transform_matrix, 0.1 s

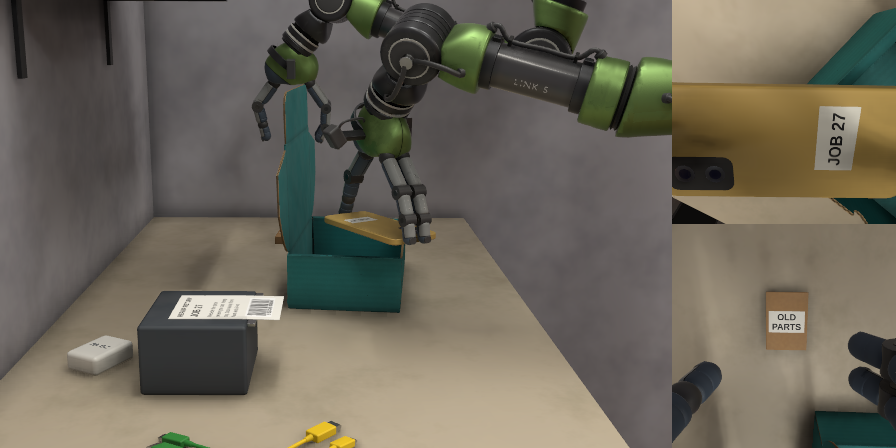R 597 -289 192, 1 -14 -99, -99 -12 0, 76, tips 0 -47 146, 12 46 146, -12 46 147. L 427 100 126, 2 1 -100, 59 -81 0, 126, tips 0 82 141, 12 -83 141, -12 -82 142. Base. Camera 381 1118 363, 10 -97 -23, -100 -10 0
right matrix: 0.115 -0.993 0.015 0.597 -0.984 -0.116 -0.137 -0.289 0.138 0.001 -0.990 0.192; gripper: 0.076; thumb: 0.000 -0.047 0.146; index: 0.012 0.046 0.146; middle: -0.012 0.046 0.147
left matrix: 0.805 0.593 0.016 0.427 0.593 -0.805 0.008 0.100 0.018 0.004 -1.000 0.126; gripper: 0.126; thumb: 0.000 0.082 0.141; index: 0.012 -0.083 0.141; middle: -0.012 -0.082 0.142
base: 0.000 0.000 0.000

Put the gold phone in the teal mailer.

right matrix: 0.115 -0.993 0.015 0.597 -0.984 -0.116 -0.136 -0.289 0.137 0.001 -0.991 0.192; index: 0.012 0.046 0.147
left matrix: 0.918 0.397 0.017 0.433 0.397 -0.918 -0.005 0.051 0.013 0.011 -1.000 0.132; thumb: 0.000 0.058 0.149; index: 0.012 -0.066 0.147; middle: -0.012 -0.061 0.150
